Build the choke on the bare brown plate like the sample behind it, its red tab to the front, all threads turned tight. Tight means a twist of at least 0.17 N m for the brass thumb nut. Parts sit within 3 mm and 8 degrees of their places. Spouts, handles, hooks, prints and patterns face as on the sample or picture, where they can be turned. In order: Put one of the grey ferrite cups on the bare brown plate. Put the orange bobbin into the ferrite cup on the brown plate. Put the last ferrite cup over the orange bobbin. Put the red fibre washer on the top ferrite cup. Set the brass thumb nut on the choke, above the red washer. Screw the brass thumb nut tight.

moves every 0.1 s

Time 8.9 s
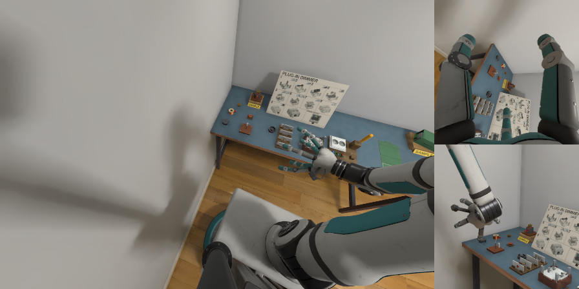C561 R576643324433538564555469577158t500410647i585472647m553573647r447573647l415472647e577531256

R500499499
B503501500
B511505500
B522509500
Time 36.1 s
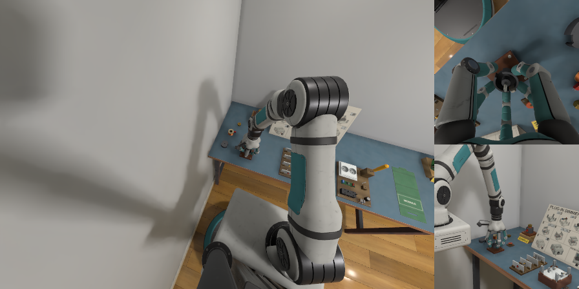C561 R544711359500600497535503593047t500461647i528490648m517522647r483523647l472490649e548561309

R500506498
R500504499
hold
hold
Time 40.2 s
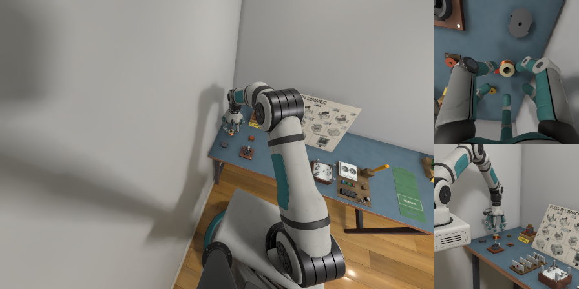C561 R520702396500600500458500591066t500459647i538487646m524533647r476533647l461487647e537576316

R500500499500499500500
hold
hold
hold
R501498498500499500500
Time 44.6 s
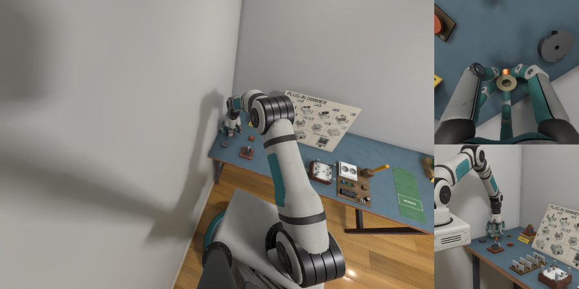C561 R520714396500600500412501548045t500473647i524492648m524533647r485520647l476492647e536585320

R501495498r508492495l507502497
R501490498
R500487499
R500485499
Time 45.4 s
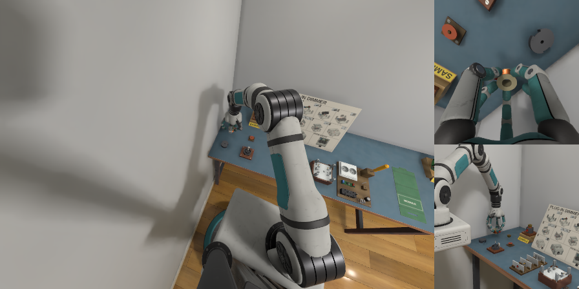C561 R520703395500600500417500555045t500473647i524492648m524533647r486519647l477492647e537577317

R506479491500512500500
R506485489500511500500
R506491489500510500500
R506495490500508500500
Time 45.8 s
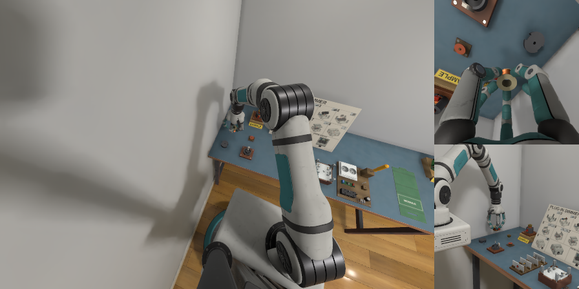C561 R523697391500600500429500570045t500473647i524492648m524533647r486519647l477492647e538570313

R505497493500505500500
R503498495500503500500
hold
hold
hold
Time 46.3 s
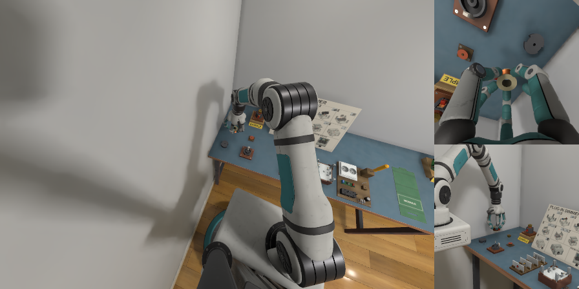C561 R524696390500600500432500573045t500473647i524492648m524533647r486519647l477492647e539568312

R501496498500501500500
R502494497500503500500
R504493493500505500500
R506492489500508501500
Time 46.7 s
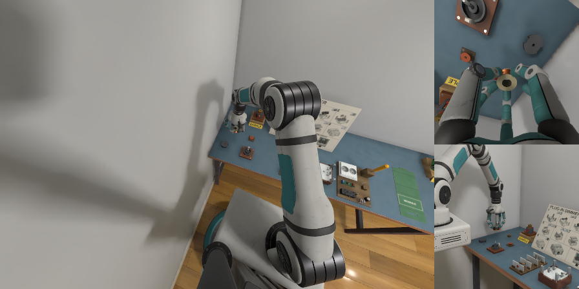C561 R525695389500600500435500576045t500473647i524492648m524533647r486519647l477492647e539566311

R510492483500512501500
R514493477500515500500
R517496472500516500500
R519497470500517501500
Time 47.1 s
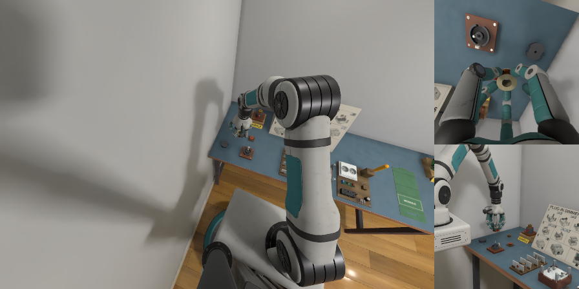C561 R532693378499600500455499589045t500473647i524492648m524533647r486519647l477492647e543559307

R520498468500517501500
R520499468499517501500
R518500471499517501500
R516502474499515500500
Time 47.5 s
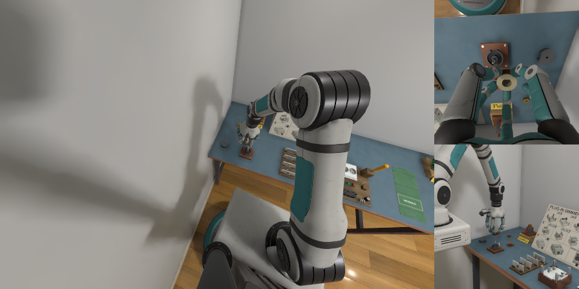C561 R540693365497600500480499598045t500473647i524492648m524533647r486519647l477492647e547552301

R513503479500513500500
R510504483500511500500
R508504488499509500500
R505504492499507500500
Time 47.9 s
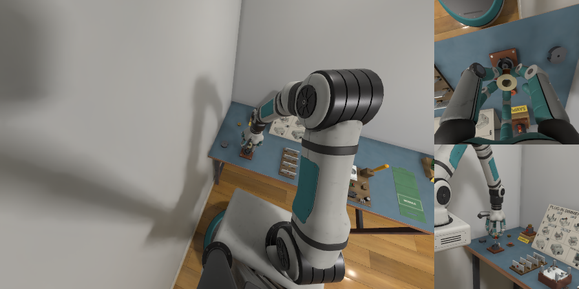C561 R544695359497600500496500600045t500473647i524492648m524533647r486519647l477492647e549550299

R503504495500504500500
R501503497500503500500
R500501498500508501500
R500499499500515500500
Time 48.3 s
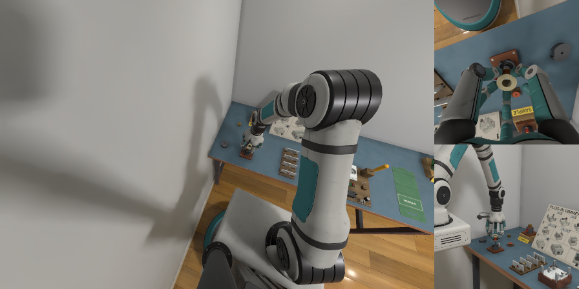C561 R544697358497600500507500600045t500473647i524492648m524533647r486519647l477492647e550551300

R501498499500524500500
R500498499499532500500
R501499499499534500500
R501499499499533500500
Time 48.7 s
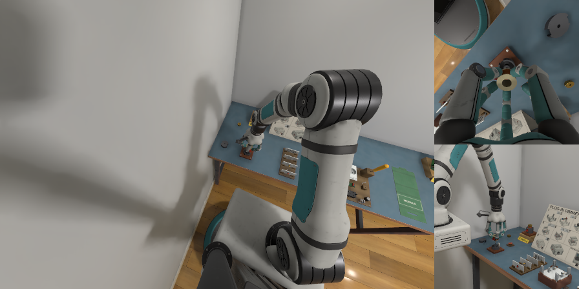C561 R544697358497600500552502586045t500473647i524492648m524533647r486519647l477492647e549551300

R500499499499533500500
R500498499499531500500
R500498499500523500500
R501498499500514500500
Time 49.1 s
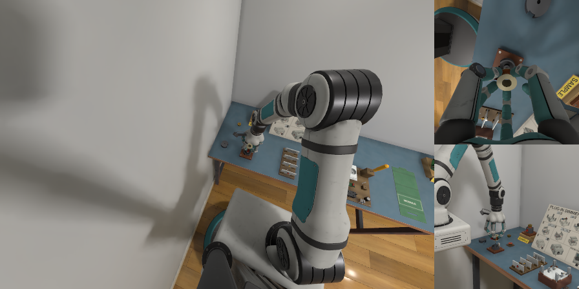C561 R544697359497600500581502558045t500473647i524492648m524533647r486519647l477492647e549551300

R501499498500506500500
hold
hold
hold
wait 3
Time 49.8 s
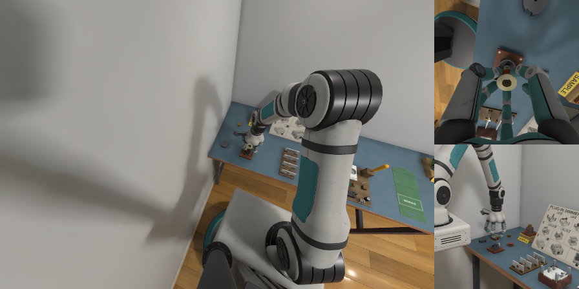C561 R544697358497600500583502556045t500473647i524492648m524533647r486519647l477492647e550551300

R500502499
R500505499500501501500
R500509499
R500512499
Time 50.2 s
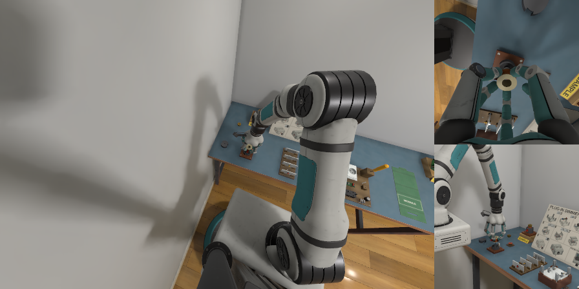C561 R544700359496600500583503555045t500473647i524492648m524533647r486519647l477492647e550552301

R500513499
R500513499
R501511498
R501508498
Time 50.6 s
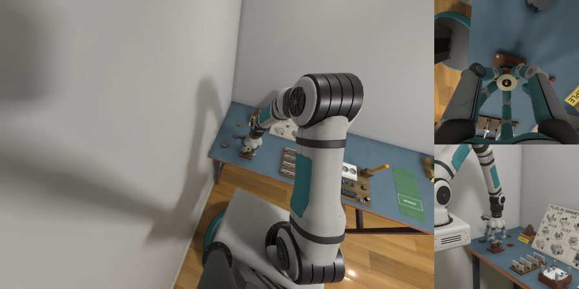C561 R544706359496600500583503555045t500473647i524492648m524533647r486519647l477492647e549556305

R501504499
R500501500
R500500499
R499500498
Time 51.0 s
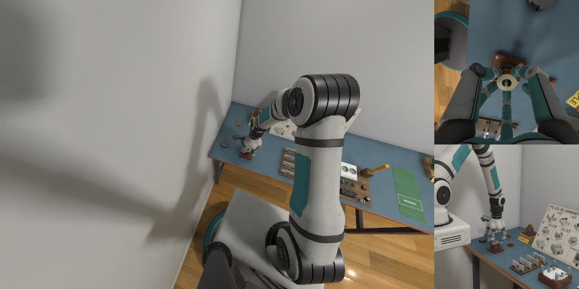C561 R544707359496600500583503555045t500473647i524492648m524533647r486519647l477492647e549557306

R500500498
R501500498
R502502498
R501505499
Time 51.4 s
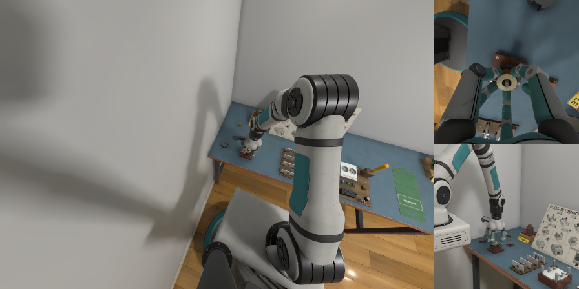C561 R544709358496600500583503555045t500473647i524492648m524533647r486519647l477492647e549558306

R500505499
R500504499
hold
Ri496502498l500501500
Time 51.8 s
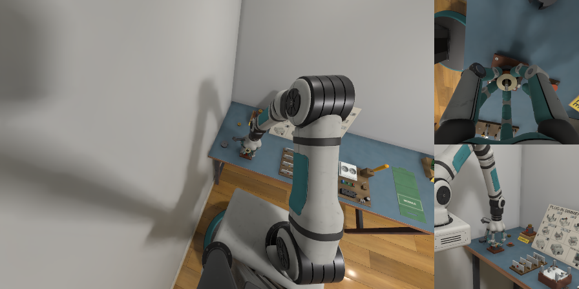C561 R544710359496600500583503555045t500473647i524491648m524533647r487519646l477492647e549559308

Rt500501499i493504497r505495497
Rt500502498i490505495l499501500
Ri490506495l500502500
Rt500503498i490507495l501502499
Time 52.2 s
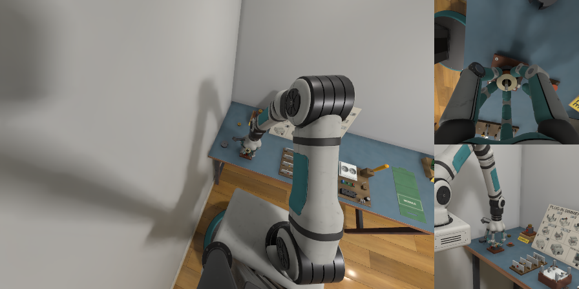C561 R544710359496600500583503555045t500473646i525492648m524533647r486519646l476493647e549559308

Rt500503499i490507495l502502499
hold
Rt500489500i506498500r497504499l495498499
Rt500492498i505498499
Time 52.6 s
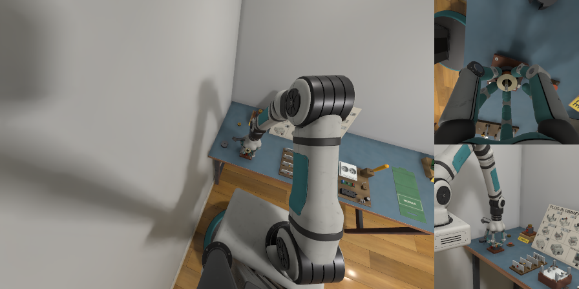C561 R544710359496600500583503555049t500469646i527492647m524533647r485521646l474493646e549559308

Rt500491498i505497499r497504499l495498499
Rt500494500i506497499r497505499l493498500
Rt500496502i507497500r495506501l492497501
Rr495507501l493497501
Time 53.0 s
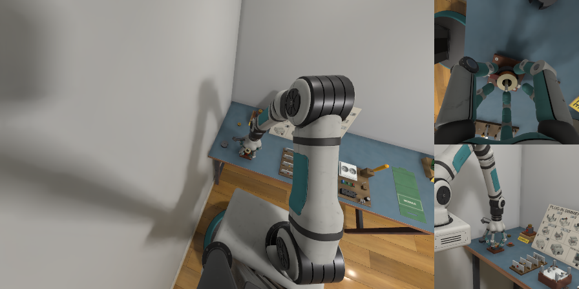C561 R544710359496600500583503555059t500462646i534489646m524533647r481527645l466490646e549559308

Ri504499501r496506502
Rt500500501
Ri501500500
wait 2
R500495499m499499500
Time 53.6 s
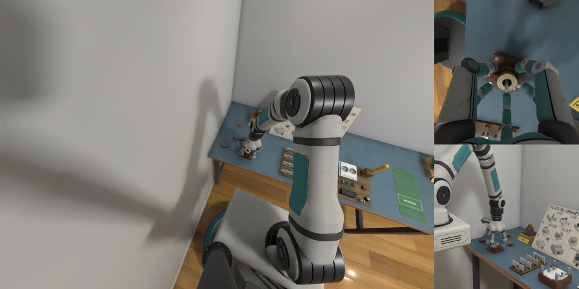C561 R544710359496600500583503555062t500462647i536488647m524533647r478531647l463488646e549559308

R500491499
R501487498
R501485498
R500487499500498500500
